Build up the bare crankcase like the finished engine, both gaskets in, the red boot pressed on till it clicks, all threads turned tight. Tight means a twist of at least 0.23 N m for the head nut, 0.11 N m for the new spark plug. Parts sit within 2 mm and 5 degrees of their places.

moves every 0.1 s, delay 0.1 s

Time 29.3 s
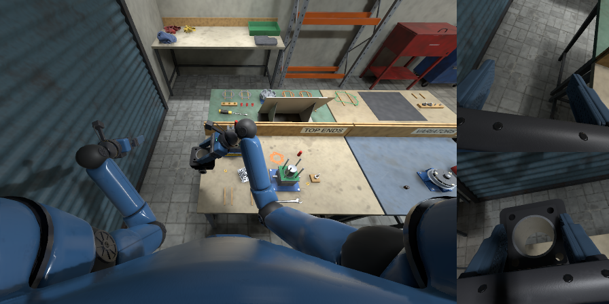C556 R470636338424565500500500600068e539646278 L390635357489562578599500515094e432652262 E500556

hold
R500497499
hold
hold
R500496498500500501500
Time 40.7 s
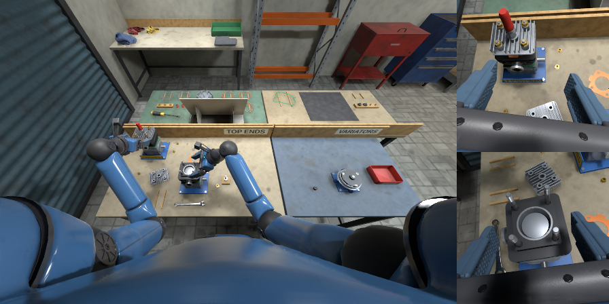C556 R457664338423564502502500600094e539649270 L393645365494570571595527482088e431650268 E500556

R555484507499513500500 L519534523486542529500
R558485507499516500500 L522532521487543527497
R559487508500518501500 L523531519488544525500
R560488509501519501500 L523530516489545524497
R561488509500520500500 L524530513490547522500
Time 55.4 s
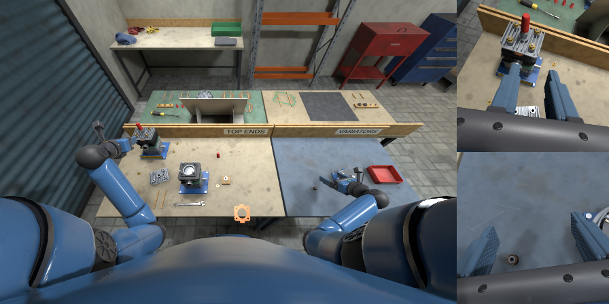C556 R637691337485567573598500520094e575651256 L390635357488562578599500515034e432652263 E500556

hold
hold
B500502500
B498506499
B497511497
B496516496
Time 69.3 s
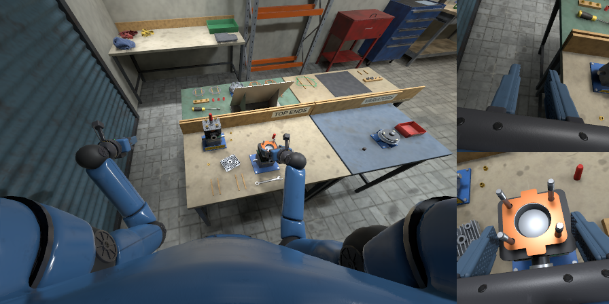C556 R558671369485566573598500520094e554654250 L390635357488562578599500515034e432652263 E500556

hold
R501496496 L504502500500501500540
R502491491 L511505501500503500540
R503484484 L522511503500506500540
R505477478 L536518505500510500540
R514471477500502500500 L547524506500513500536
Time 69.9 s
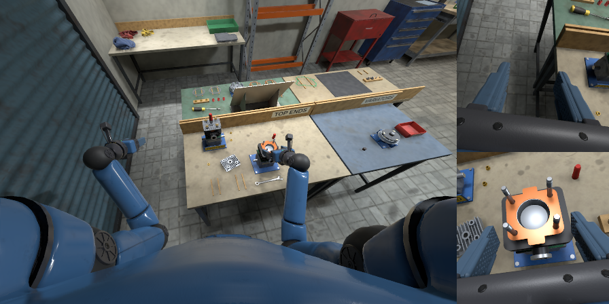C556 R559665363485566573598500520094e554654247 L397639358493562578600500508065e434652261 E500556

R527469480501506500500 L552527507499515500500
R540468487502509500500 L554528508499517500500
R551469494502511500500 L555528508500518500500
R557471498502512500500 L554529507500518500500
R558473500502513500500 L554529507499518499500
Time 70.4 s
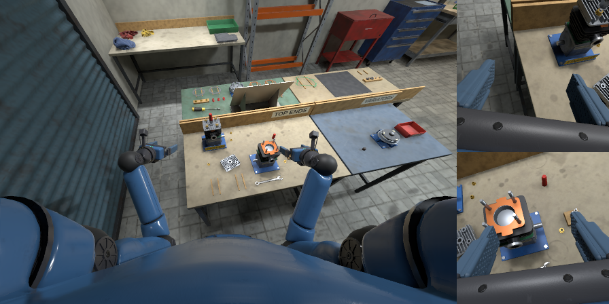C556 R579649355496564576600500506094e555654248 L426654362517563576598500478094e442654252 E500556

R558474502502512500500 L554528506499518500500
R556475502502511500500 L554528506500519500500
R546479501502509499500 L555528506500519500500
R530486501501506499500 L554528506499518500500
R516493501500504500500 L553528505499517500500
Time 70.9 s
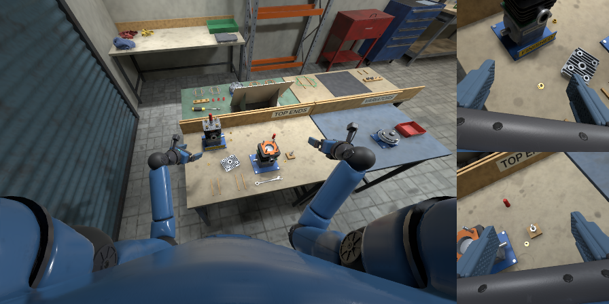C556 R607636356511561578599500486094e564652260 L457670365542564565584500446094e444654251 E500556

R506497500 L552528505500517500500
L552528506500517500500
L553527506499516500500
L551526506499514500500
L547525506500513500500
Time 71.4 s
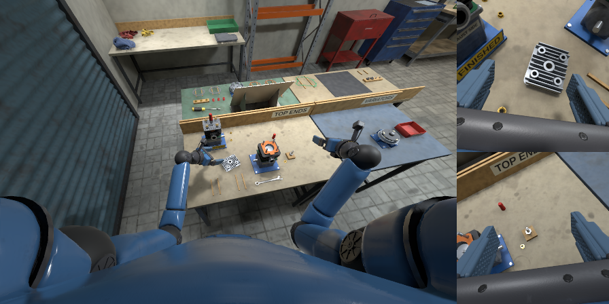C556 R610635356513562578599500484094e567652262 L486686368559565548563500422094e446653259 E500556

L538520505500510500500
L526513503500506500500
L514507502500503500500
hold
hold
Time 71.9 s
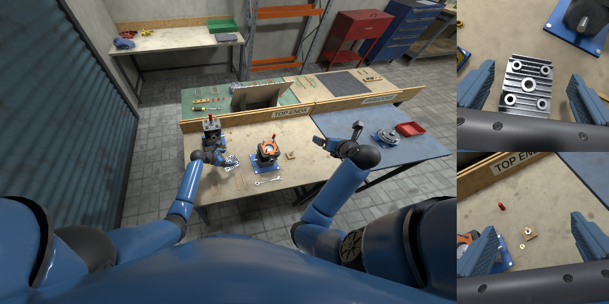C556 R609635356513562578599500484094e566652262 L502694370565565540552500415094e449651268 E500556

hold
L500499500
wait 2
L501500500
hold
L500499500
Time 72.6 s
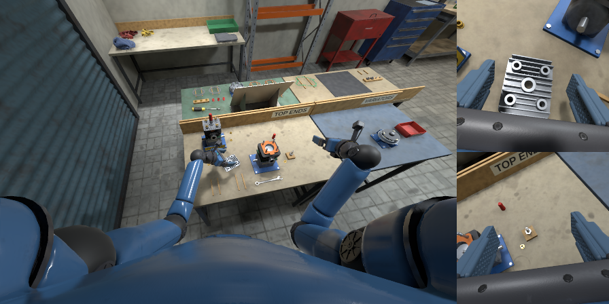C556 R609635356513562578599500484094e567652262 L502694370565565540552500415094e449651268 E500556

hold
hold
L503506502
L505514503
L506519503500501500500
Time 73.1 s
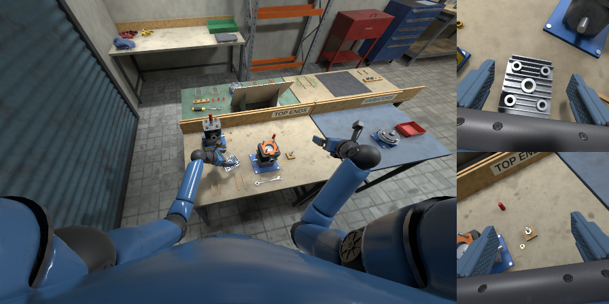C556 R609635356513562578599500484094e567652262 L502695370565565540552500415094e450651269 E500556

L505522503
L503522502
L501520501
L500517500
L500514499
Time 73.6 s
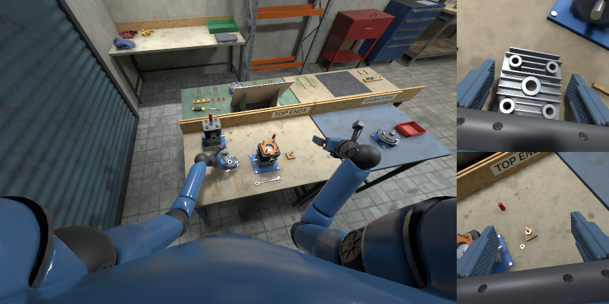C556 R609635356513562578599500484094e567652262 L504707372565565539551500414094e451650273 E500556

L500508499
hold
hold
L500500500501500500460
L500500500501500500460
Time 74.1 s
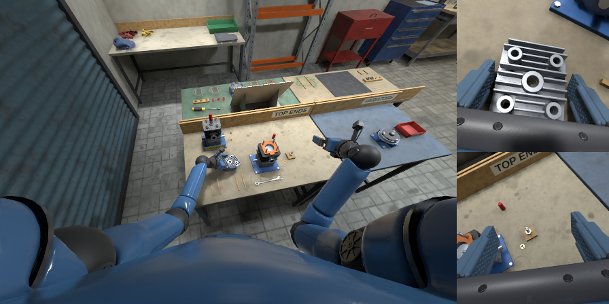C556 R609635356513562578599500484094e567652262 L505711372565565539552500414094e451649274 E500556

L500500500500500500460
L499499500499500500460
L499498500500500500490
L500492500500500500490
L500484500500500500490
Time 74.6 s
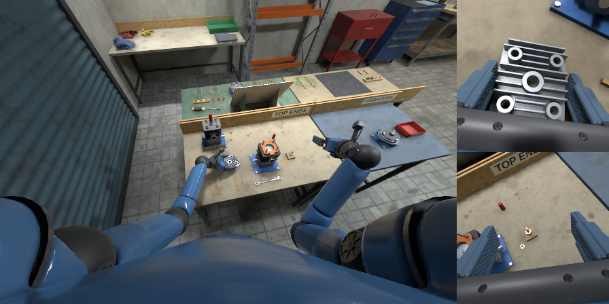C556 R609635356513562578599500484094e567652262 L504710371565565539551500414087e451649273 E500556

L500474500
L501466499
L504457499500502500500
L507452499500503500500
L510450500500504499500
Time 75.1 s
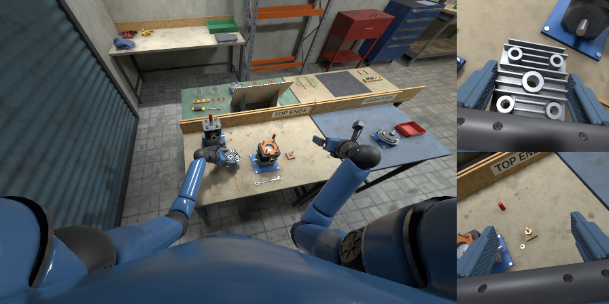C556 R609635356513562578599500484094e567652262 L505693371565565538550500413087e451650271 E500556

L513450500500505499500
L517451499500506500500
L522453499500507500500
L527455499500507499500
L531459498500508499500
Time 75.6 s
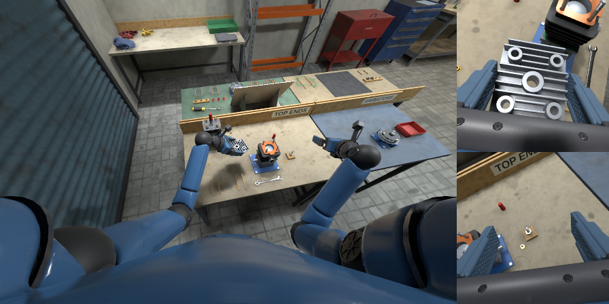C556 R609635356513562578599500484094e567652262 L515667371569565531541500409087e454648277 E500556

L536466498500509500500
L542473498500510500500
L545484498500509499500
L544494498500508499500
L532501498501506500500
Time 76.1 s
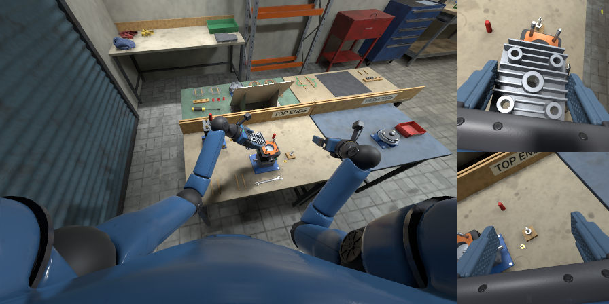C556 R609635356513562578599500484094e567652262 L537653370574565518525499403087e463641288 E500556

L519504498501504500500
L508503499
hold
hold
hold
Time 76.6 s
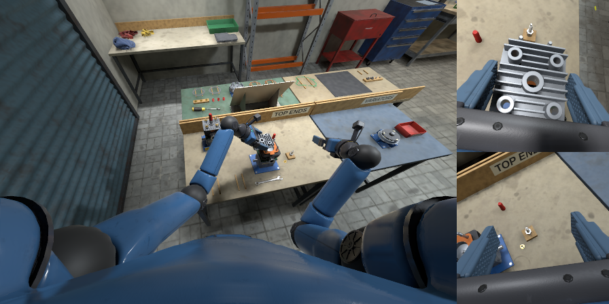C556 R609635356513562578599500484094e567652262 L545655369574565515520500402087e468638291 E500556

hold
hold
L508500501
L517501503
L528502505500501499500
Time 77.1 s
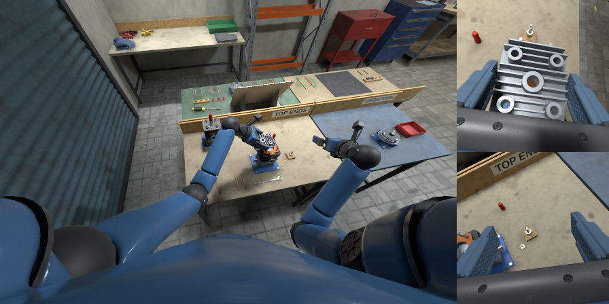C556 R609635356513562578599500484094e567652262 L547655370574565515520500402087e468638292 E500556

L533504506
L525506504
L513508502
L503505500
hold
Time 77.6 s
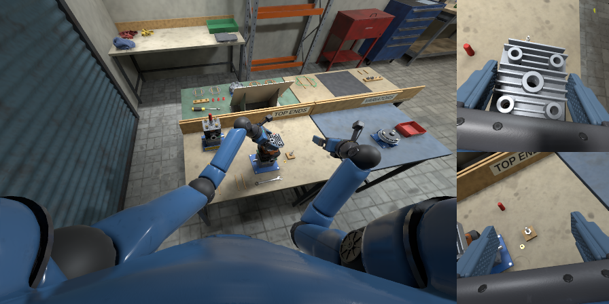C556 R609635356513562578599500484094e566652262 L559659372575565514519499402087e475632295 E500556

hold
hold
hold
L500500500
L500501500
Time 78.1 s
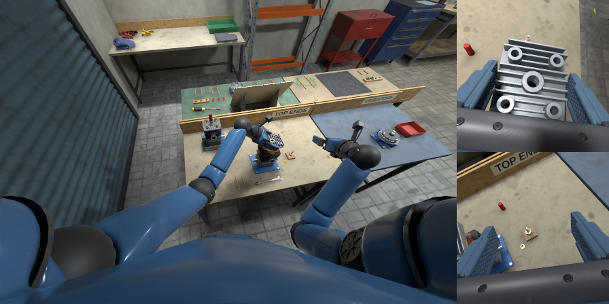C556 R609635356513562578599500484094e567652262 L559659372575565514519500402087e475633295 E500556

L500501500
L500502499
L499503499
L499503499
L500503500
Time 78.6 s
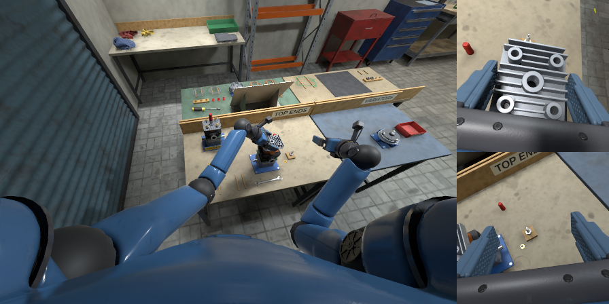C556 R609635356513562578599500484094e567652262 L559661372575565514519500402087e475633295 E500556

L500504500
L500504499
L499504499
L499504499
L499503499
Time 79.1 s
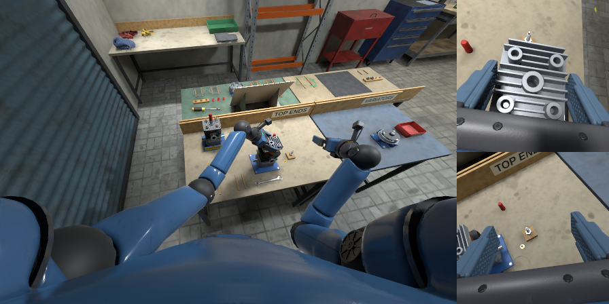C556 R609635356513562578599500484094e567652262 L559664372575565514519500402087e475633295 E500556

L500503499
L500504500
L500504500
L499504500
L499504499
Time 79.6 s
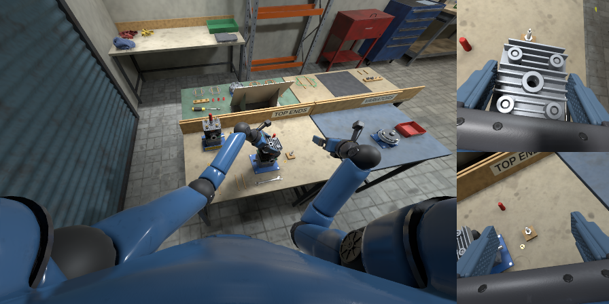C556 R609635356513562578599500484094e566652262 L559666372575565514519500402087e475633295 E500556

L499503499500499500500
L500502499
L500502499500500500500
L500502500
L500501500
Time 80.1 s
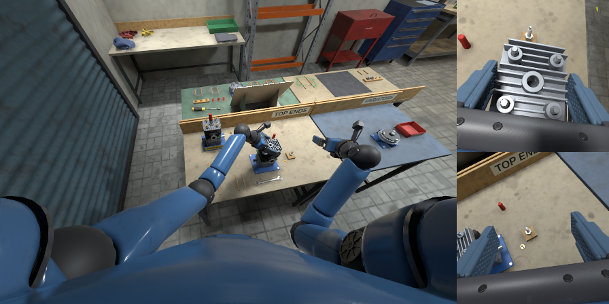C556 R609635356513562578599500484094e566652262 L559669372575565514519499402087e475633295 E500556

L499500500
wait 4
L499500499
hold
hold
L499500499500500500510
hold
hold
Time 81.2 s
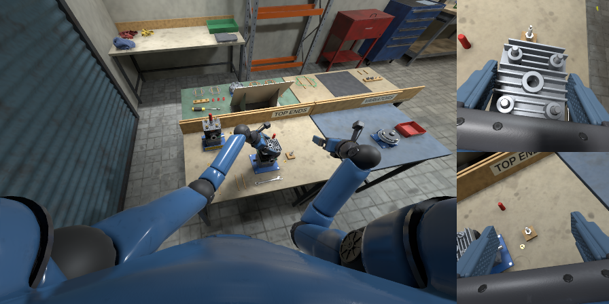C556 R609635356513562578599500484094e566652262 L559669372575565515519500402087e475633295 E500556

hold
R496500503500499500497 L497496499
R491503508500498500500 L491491498
R480506516500495500500 L483484497
R467510526501492500500 L475477495500499500500
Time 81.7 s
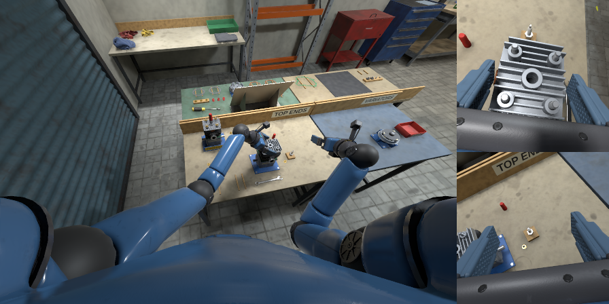C556 R607635357511562578599500485094e566652262 L557668372575565515519500402094e473634294 E500556

R459512534501491499497 L464476494499497500500
R454514537500491500500 L452478494499493500500
R453515538500492500497 L444482495500490500500
R453515538501492500500 L440486495500488499500
R454514537501492500497 L439488494500487499500
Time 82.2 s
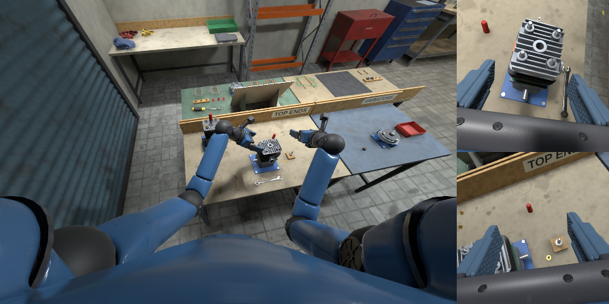C556 R586643376500562579600500501085e562651267 L535656369573565522529500404094e463642286 E500556

R456513535501493500500 L438489494500486500500
R465510529501494500497 L437489495500485500500
R476507519500496501500 L436490496500484500500
R487504510500498501497 L437491496500483500500
R495501504 L437490495501482499500
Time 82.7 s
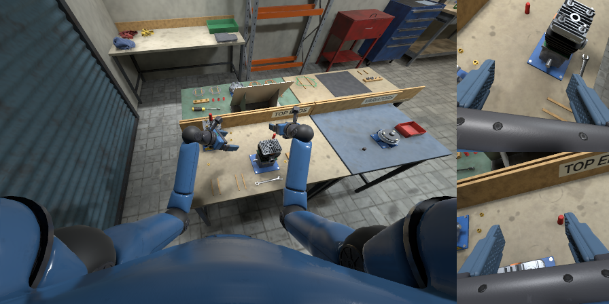C556 R565649393490561579599500513079e559648276 L500650366565564541554499416094e450650272 E500556

R499499500501499500497 L436490495501481500500
L435491495500480500500
R501499500500500500497 L434491495500479500500
L434492496501479500500
R500500500500500500497 L434492496501479500500
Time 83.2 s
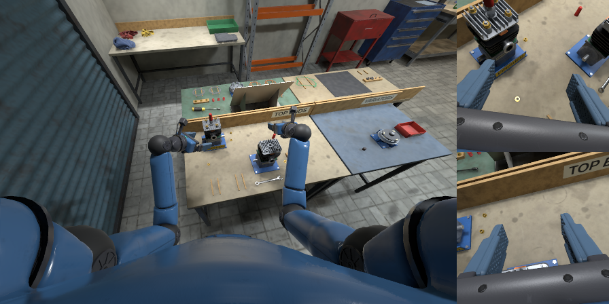C556 R564650394489560579599500514070e558648276 L465644364546563562581500441094e444653262 E500556

L433492495500479500500
R500500500500500500497 L433492495500478500500
L433491495501478500500
R500499500500500500497 L433492494501479501500
L433492493500480501500
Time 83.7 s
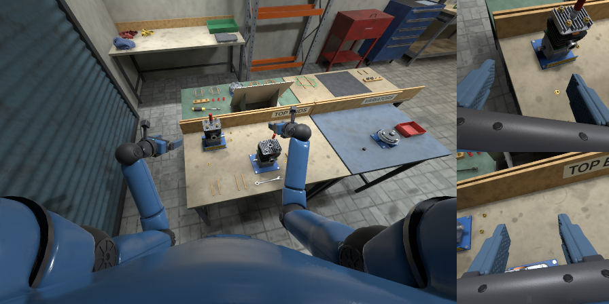C556 R564650394489560579599500514064e559648276 L429640361519562576597499477094e440653258 E500556

R500500500500500500497 L434492493500481500500
L437492494500482500500
R500500499500500500497 L448493495500485501500
L464495497500490501500
R500499500500500500497 L480497498500494500500
